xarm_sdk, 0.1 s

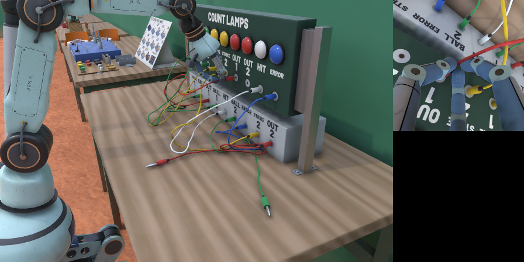R 565 -58 190, 46 0 -89, -9 99 -5, 7, tips 0 -12 147, 10 6 147, -9 5 147. Base. Camera 113 -923 473, 35 83 -43, 91 -41 -3
arm.set_servo_cartesian([565.2, -58.0, 189.9, -176.6, 27.3, -173.2])
arm.set_gripper_position(41)
arm.move_thumb(0.0, -12.0, 147.1)
arm.move_index(10.1, 6.0, 147.2)
arm.move_middle(-9.3, 5.0, 146.7)
base.move(0.0, 0.0, 0.0)

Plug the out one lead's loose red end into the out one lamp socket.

arm.set_servo_cartesian([573.1, -57.1, 189.9, -176.6, 27.3, -173.2])
arm.set_gripper_position(0)
arm.move_thumb(0.0, -8.6, 146.7)
arm.move_index(4.6, 2.6, 146.7)
arm.move_middle(-4.3, 3.1, 146.7)
base.move(-0.1, 0.0, 0.0)
